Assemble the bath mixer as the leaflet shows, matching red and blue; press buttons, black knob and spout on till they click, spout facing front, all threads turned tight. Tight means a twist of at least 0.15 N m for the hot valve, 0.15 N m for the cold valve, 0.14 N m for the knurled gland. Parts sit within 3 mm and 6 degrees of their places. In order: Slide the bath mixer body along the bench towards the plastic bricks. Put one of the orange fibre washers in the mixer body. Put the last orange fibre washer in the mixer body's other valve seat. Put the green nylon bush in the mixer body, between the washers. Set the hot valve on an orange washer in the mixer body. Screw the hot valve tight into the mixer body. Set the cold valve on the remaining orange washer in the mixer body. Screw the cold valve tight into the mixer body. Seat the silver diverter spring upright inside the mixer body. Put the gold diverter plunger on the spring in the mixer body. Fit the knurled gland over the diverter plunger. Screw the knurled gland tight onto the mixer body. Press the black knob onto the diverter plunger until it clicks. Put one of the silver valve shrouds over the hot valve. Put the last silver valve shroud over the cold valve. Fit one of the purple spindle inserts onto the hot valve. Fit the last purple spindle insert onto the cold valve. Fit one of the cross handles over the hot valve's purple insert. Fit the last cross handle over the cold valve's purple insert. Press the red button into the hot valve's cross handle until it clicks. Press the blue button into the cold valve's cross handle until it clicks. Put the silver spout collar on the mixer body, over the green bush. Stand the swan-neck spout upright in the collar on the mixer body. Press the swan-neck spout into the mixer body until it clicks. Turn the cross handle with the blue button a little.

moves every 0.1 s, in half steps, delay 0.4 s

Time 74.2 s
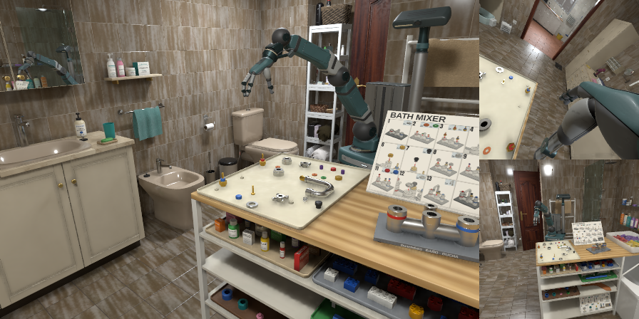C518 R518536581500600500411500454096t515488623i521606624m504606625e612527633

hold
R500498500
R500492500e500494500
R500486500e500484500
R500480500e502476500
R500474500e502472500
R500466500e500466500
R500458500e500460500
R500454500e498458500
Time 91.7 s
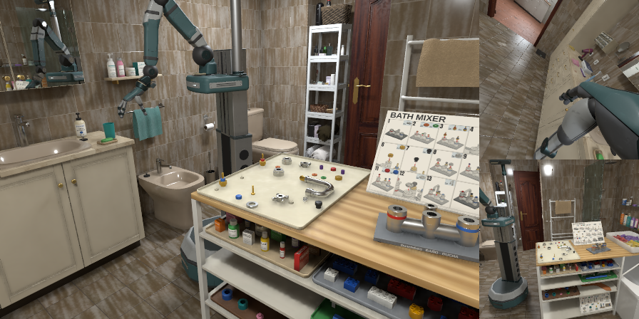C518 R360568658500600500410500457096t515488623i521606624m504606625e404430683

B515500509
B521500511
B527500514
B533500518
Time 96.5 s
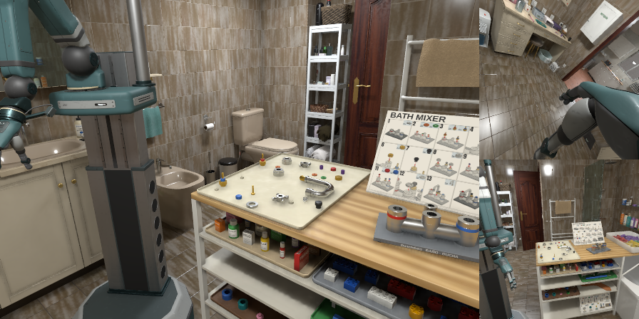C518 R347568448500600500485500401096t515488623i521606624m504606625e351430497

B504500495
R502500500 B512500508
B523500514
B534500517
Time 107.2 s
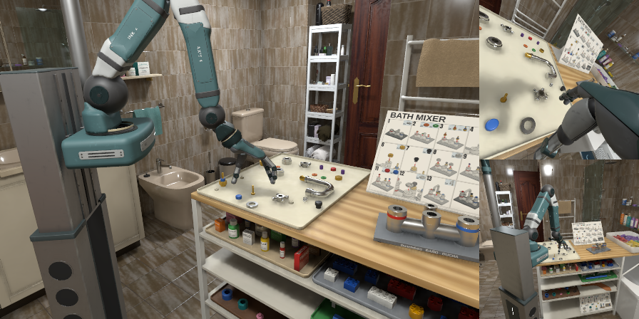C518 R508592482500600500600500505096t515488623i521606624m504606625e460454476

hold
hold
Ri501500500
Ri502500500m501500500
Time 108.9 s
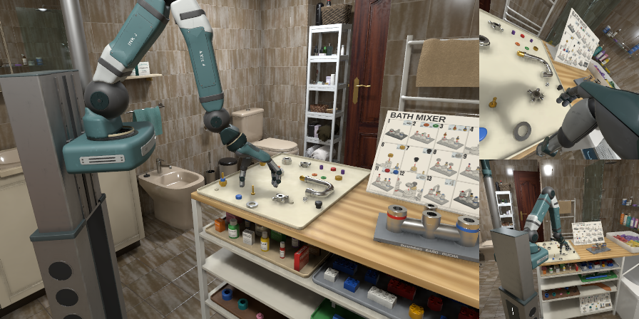C518 R514593480502600504600498497081t515498624i524592626m506596625e460456475

R597494451517530488500t500503500i500498500m500498500
R599494452517530488500t500514499i499494500m500493499
R599494452517528488500t500503500i500498500m500498500
R599494452517528486500t501512499i500493499m500493499
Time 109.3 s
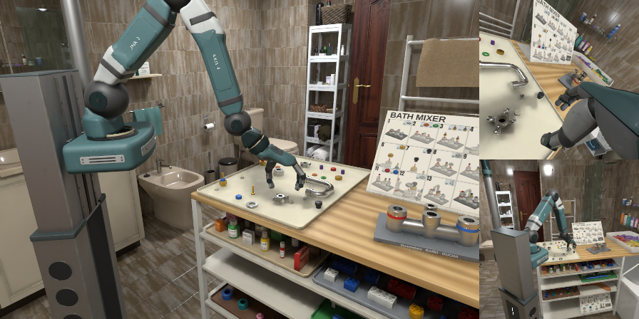C518 R534592471510598514596494474061t515509624i524584625m506585625e465461471

R597494451519528486500t500495500i500502500m500502500
R597494451519526486500i500503500
R597494451519524486500
R597496451519524486500
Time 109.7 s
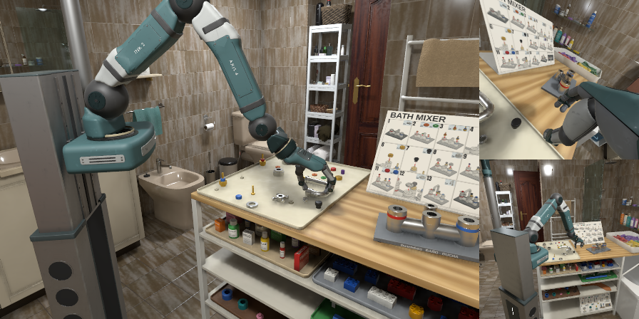C518 R555591462522595524588491454048t515517624i524580626m506580625e472467466

R599496452520524484500
R599496452520522484500t500499500
R597496451520522484500
R597496451520522484500
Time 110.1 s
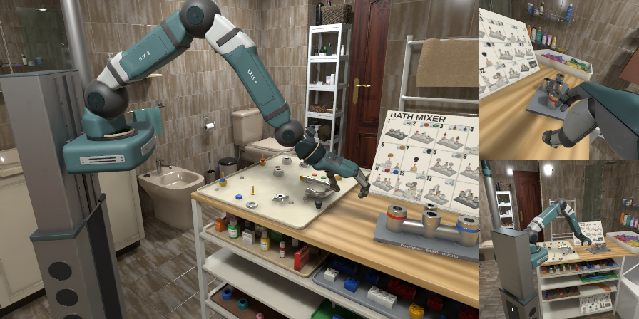C518 R576589453535588531577492437053t515513624i524582625m506581625e478477462

R597496453520520484500
R595496453519520486500
R589500457519518486500
R561510468513512489500
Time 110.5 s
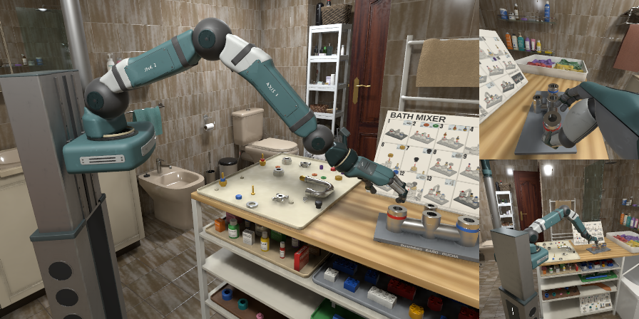C518 R597588444549579537565494424054t515512624i524582625m506582625e485490458

R530520483507506493500
R509514493
R502506496
hold
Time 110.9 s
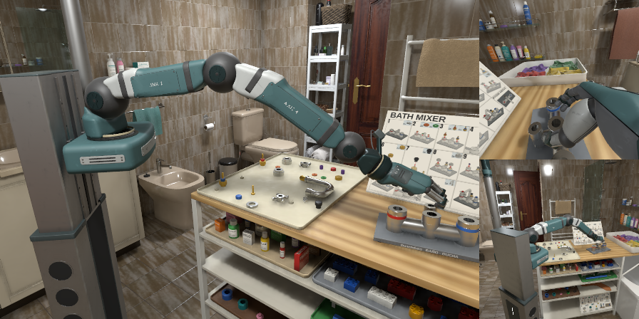C518 R616588435561568540554500416054t515512624i524582625m506582625e490509455

hold
hold
hold
R500520498
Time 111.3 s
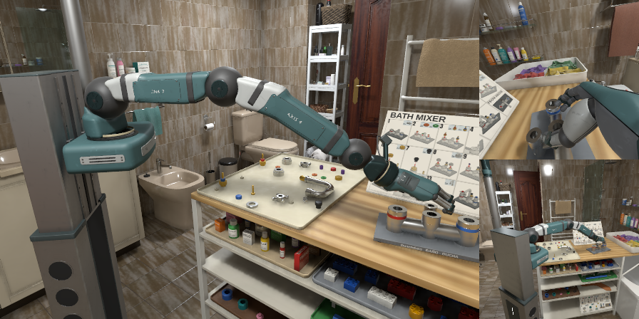C518 R618590434563567540553500415054t515512624i524582625m506582625e491518454

R500542496
R500552496500500500500
R502540498
R500524500
hold
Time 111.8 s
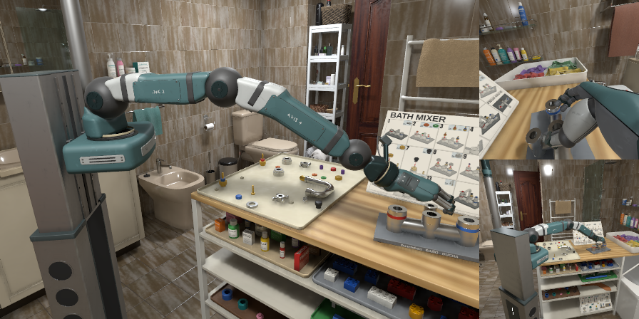C518 R618591434563566540553500415054t515512624i524582625m506582625e491519454

hold
hold
Rt500505500i500495500m500496500
hold
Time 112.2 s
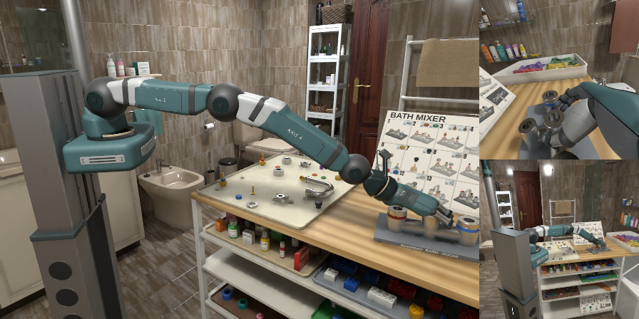C518 R619600433563567539553500415054t515512624i524582625m506582625e492528454

Rt500505500i500495500m500496500
Rt500504500i500495500m500496500
Rt500504500i500495500m500496500
Ri500495500m500496500
Rt500504500i500495500m500496500
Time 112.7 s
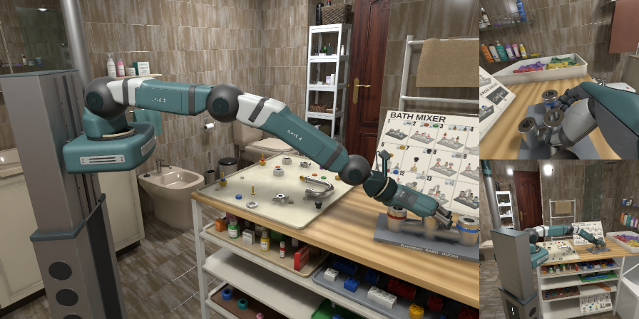C518 R619600433563567539553500415048t515515624i524578625m506579625e492528454

Ri500495500m500496500
Rt500499500i500499500m500496500
Rt500508499i500496499m500497499
Rt502525494i499488497m500490497
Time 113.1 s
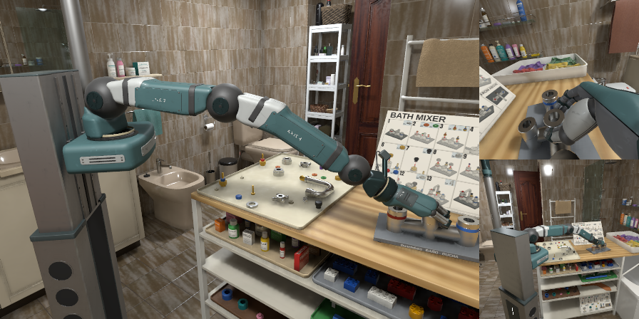C518 R619600433563567539553500415039t515519624i524573625m506574625e492528454

Rt504539485i498481494m500483493
Rt504542483i497479493m499481492
Rt505542483i497477493m499479492
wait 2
Rt505542482
R494500501t504536487i497481494m500485495
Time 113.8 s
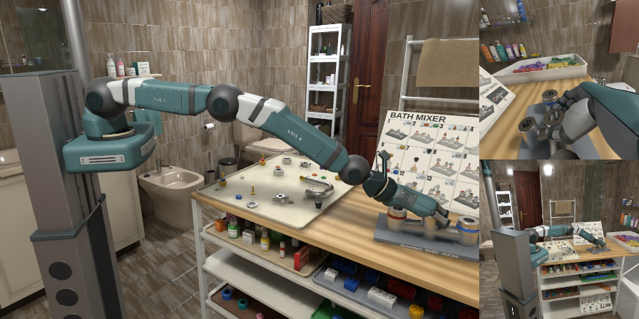C518 R618600433563567539553500415032t515523624i524570625m506571624e492528454

R480500504500500498500t504535487i497482494
R467500507502502498500t504538485i497479493m500483494
R457500508502502498500t503539483i496474491m500480492
R451500509502502498500t503536483i496473491
R445500511i495469491m498475489
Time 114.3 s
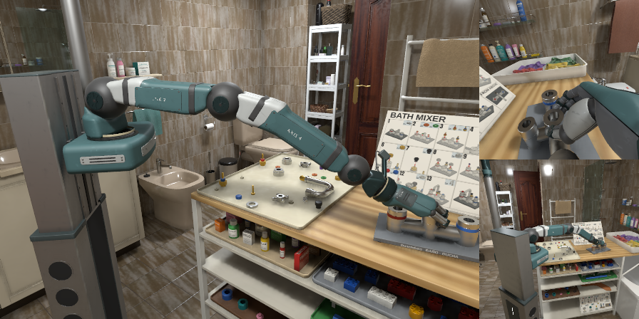C518 R618600433564566539553500415032t516523624i525570626m506571625e492527454

R439500512502502500500
R442502518t503518491i492469491m499478491
R464510519502500500500t500502501i496482494m500492499
R469506509502502498500t501504501
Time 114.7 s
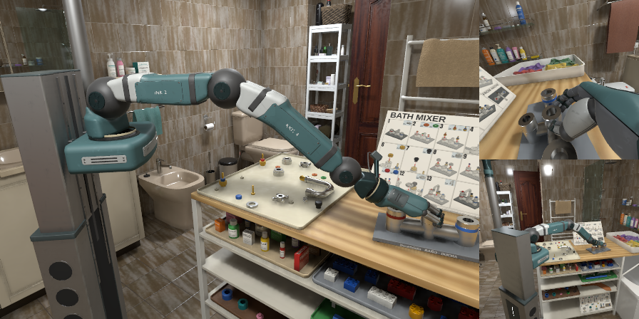C518 R614600434566564539552499415029t517535622i528581627m508578628e492518454

R476500504t498479513i501501502m501507507
Rt498481511i500499501m501505506
Rt498484510i500497501m501503505
R502502500500500500500t499492505i500496500m500498501
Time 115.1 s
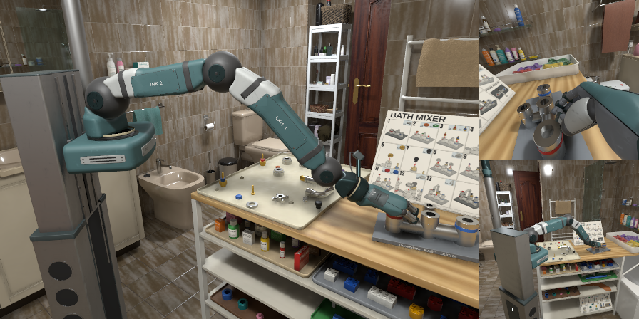C518 R603600436567563539551499414000t517556613i523559624m505552619e490509454

Ri500495500m500495500
Rt499495503i500494500m500495500
Ri500493500
Rt501504498i498492497m500493496
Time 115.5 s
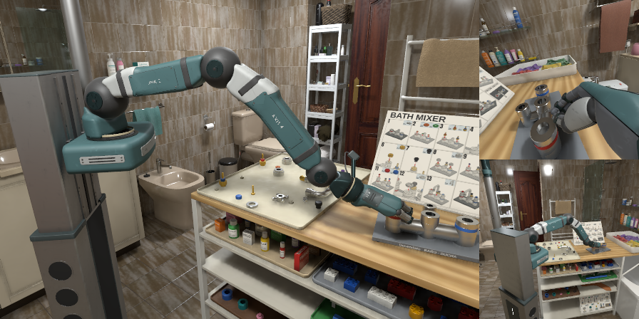C518 R601599435568562539550499414000t516549621i524558626m506556625e490506454

Rt502519491i496486494m499485492
R502494504t502516492i497490495m499488493
R502482500t501502498i499495497m498496497
R502468502t499488501i500502499m497503499
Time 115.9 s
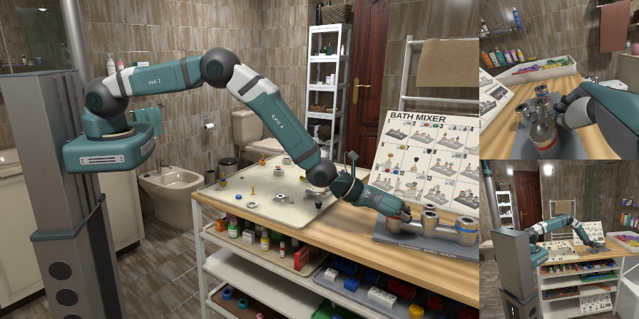C518 R601599435568562539550499414000t516549623i525555627m506554627e490506454

R498462502t499485501i500504500m498506500
R500468502t500486502m499506501
R500486498t500492502
hold
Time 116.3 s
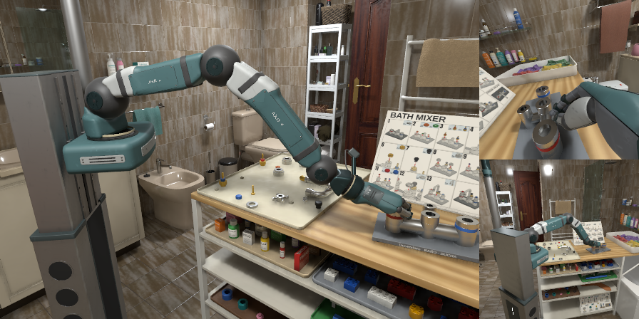C518 R601597436568562539551499414000t516549622i525554625m507553625e489505454

Rt500500501
Rt500499500i500502500m500502500
R500488502498498502500t500487500i499514500m501514500
R500468504496496504500t499476500i500524499m501524499
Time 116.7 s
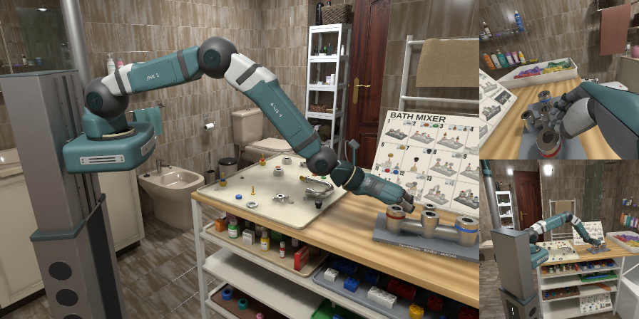C518 R601592436568562539550499414008t516535623i525558626m506559626e488500454

R501464506487490509500i499522499
R501480508479484514500
R503496508474480518500i500505500m500504500
R505500509474480520500t500498500
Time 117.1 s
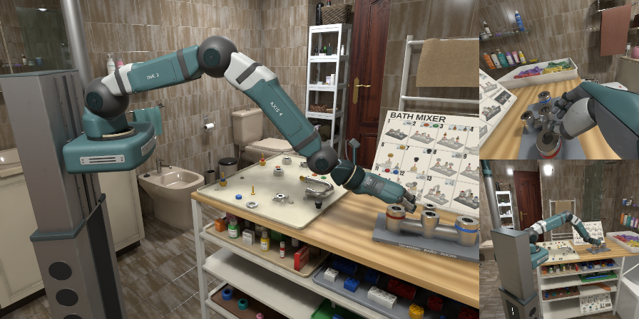C518 R601591436567563539551499414022t516528624i524565626m506566626e488500454

R503500510474478518500
R503500510474478518500
R503502510476478518500
R503504508476476518500
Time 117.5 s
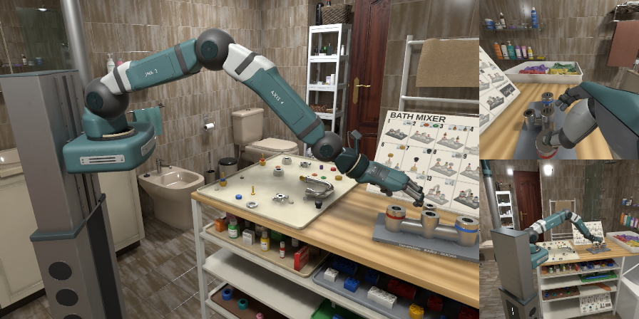C518 R601587437556575535561492421057t515511624i524583625m507583625e487496455

R503502510476476518500
R503500510476476518500
R503502510476474516500
R503504508476474516500
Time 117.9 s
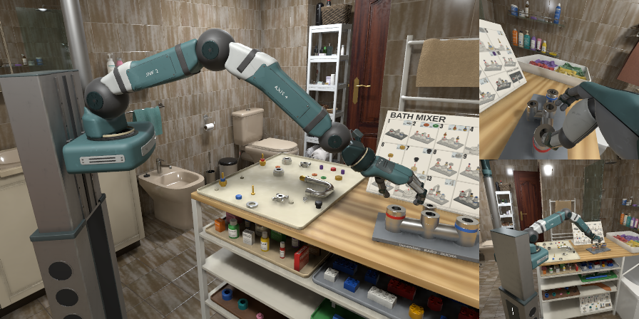C518 R601588439540587529574488434058t515510624i524584625m507583625e487496456

R505504511478474516500
R503502510478474516500
R503502512478472516500
R503504510480472516500
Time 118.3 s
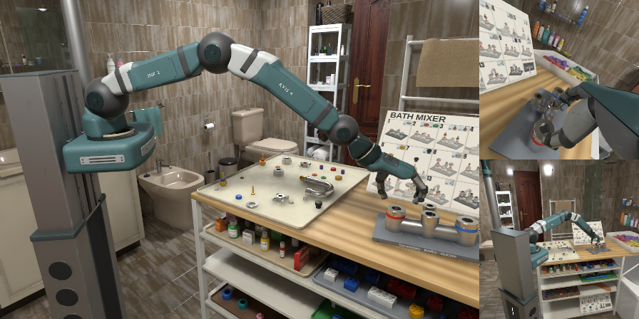C518 R601589440524595519586488451058t515510624i524584625m507583625e488498457

R503506510480472516500
R503504510481472514500
R501504510485476511500
R501502506489484507500
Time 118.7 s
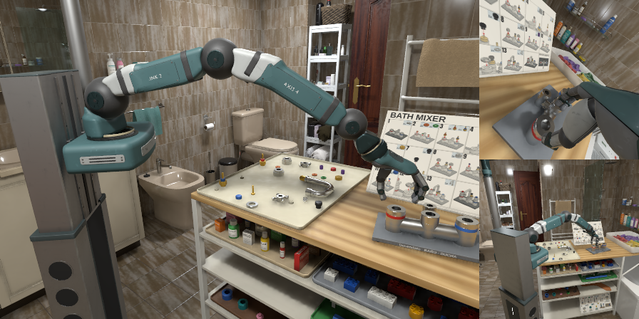C518 R601590442510599507595492470058t515510624i524584625m507583625e489501458

R500502504495492506500
hold
hold
hold
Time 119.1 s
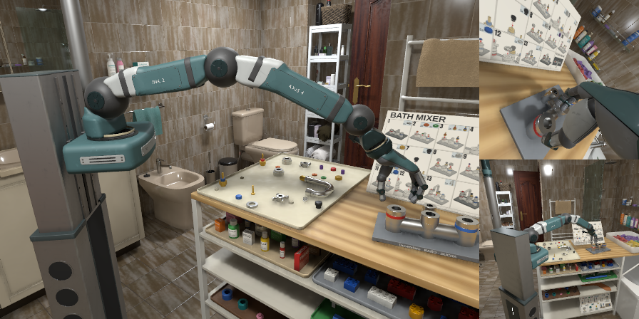C518 R601591444501600495599499489058t515510624i524584625m507583625e491506459

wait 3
R500518496
R501536494
R500544496
R502536498
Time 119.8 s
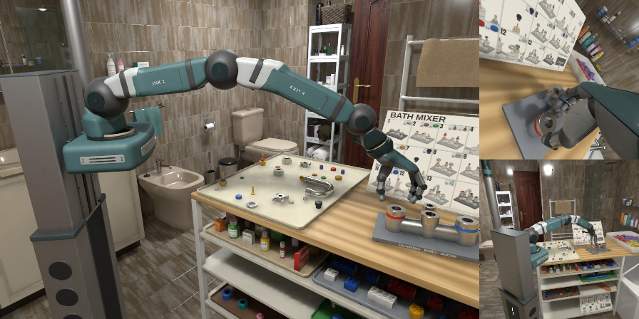C518 R601591444499600494600501491058t515510624i524584625m507583625e491508460

R500522500
hold
hold
hold
